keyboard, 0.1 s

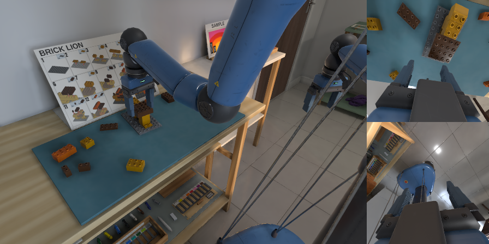R 510 448 737, 0 100 0, 98 0 21, 94. L -138 428 679, 0 100 0, 71 0 71, 70. Camera 539, 1 58 81, 100 -2 0

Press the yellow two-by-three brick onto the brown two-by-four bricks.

L> a1 f4 s20 q4 x25
